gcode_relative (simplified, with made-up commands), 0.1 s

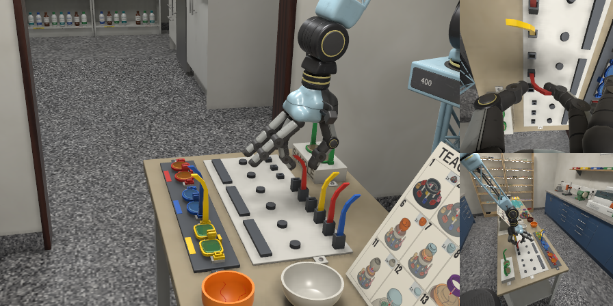R 619 6 102, 7 -2 -100, 96 -27 7, 29, tips 0 -28 176, 30 125 157, 0 25 178, -30 121 160. Base. Camera 1350 908 630, -47 -78 -41, -86 50 3

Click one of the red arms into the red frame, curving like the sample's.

G91 G1 X-1.8 Y0.7 Z-5.2 A0.0 B0.0 C0.0 S22.6
M100 (middle) 0.0 -2.5 -1.0
